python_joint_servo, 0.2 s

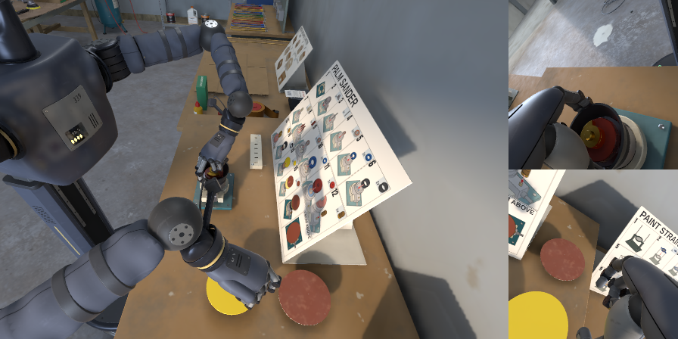R joints 72 50 -63 103 54 -80 48, 600 -238 154, 0 0 -100, 100 0 0, 38, tips 15 11 114, 15 84 115, 6 43 74, -10 40 66, -21 39 59. L joints 99 44 -111 107 129 -57 -75, 419 103 87, 3 -2 -100, 50 87 0, 83, tips 14 3 125, 24 -95 126, 6 -94 125, -10 -43 56, -22 -42 51. Torso joints 682. Base. Camera 624 -430 656, -10 70 -70, 98 20 6
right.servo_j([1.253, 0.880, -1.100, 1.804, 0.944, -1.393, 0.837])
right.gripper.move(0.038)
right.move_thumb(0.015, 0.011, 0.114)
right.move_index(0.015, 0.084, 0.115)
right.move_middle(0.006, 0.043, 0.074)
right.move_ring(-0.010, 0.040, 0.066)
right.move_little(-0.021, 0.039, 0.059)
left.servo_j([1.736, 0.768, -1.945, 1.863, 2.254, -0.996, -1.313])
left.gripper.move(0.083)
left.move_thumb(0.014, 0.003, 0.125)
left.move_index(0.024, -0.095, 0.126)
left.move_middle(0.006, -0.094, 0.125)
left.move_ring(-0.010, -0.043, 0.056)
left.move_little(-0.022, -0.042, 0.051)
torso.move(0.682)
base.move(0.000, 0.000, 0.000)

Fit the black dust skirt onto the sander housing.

right.servo_j([1.254, 0.875, -1.101, 1.793, 0.945, -1.391, 0.831])
right.move_index(0.015, 0.083, 0.115)
right.move_middle(0.006, 0.044, 0.073)
left.servo_j([1.711, 0.759, -1.954, 1.847, 2.242, -0.987, -1.327])
left.gripper.move(0.068)
left.move_thumb(0.016, -0.039, 0.123)
left.move_index(0.022, -0.077, 0.127)
left.move_middle(0.006, -0.074, 0.123)
left.move_ring(-0.011, -0.042, 0.056)
torso.move(0.681)
